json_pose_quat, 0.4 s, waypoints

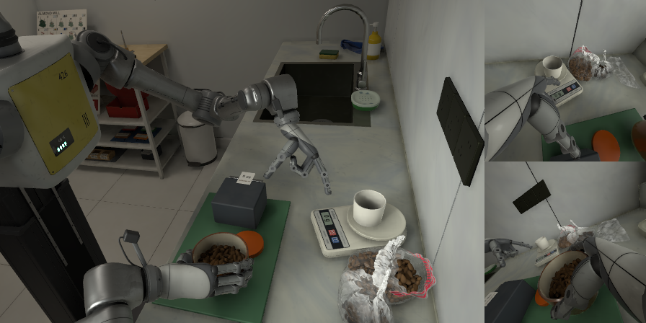R 513 -180 98, 21 85 -47, 97 -25 0, 104, tips 9 -8 132, 25 121 129, 7 119 133, -11 118 129. L 652 40 129, -33 -55 -76, -93 6 36, 85, tips 9 10 133, 27 -142 117, 5 -40 74, -10 -38 68. Base. Camera 703 -651 686, -20 80 -57, 98 17 -10
{"right": {"position": [0.513, -0.180, 0.098], "rotation": [0.316, -0.678, -0.526, -0.403], "gripper": 0.104, "thumb": [0.009, -0.008, 0.132], "index": [0.025, 0.121, 0.129], "middle": [0.007, 0.119, 0.133], "ring": [-0.011, 0.118, 0.129]}, "left": {"position": [0.652, 0.040, 0.129], "rotation": [0.336, 0.680, -0.648, 0.076], "gripper": 0.085, "thumb": [0.009, 0.010, 0.133], "index": [0.027, -0.142, 0.117], "middle": [0.005, -0.040, 0.074], "ring": [-0.010, -0.038, 0.068]}, "base": [0.000, 0.000, 0.000]}

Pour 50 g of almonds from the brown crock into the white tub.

{"right": {"position": [0.546, -0.169, 0.160], "rotation": [0.304, -0.686, -0.533, -0.391], "gripper": 0.097, "thumb": [0.004, 0.020, 0.132], "index": [0.024, 0.099, 0.135], "middle": [0.006, 0.101, 0.134], "ring": [-0.010, 0.106, 0.132]}, "left": {"position": [0.651, 0.040, 0.129], "index": [0.027, -0.143, 0.117], "middle": [0.005, -0.039, 0.075]}}
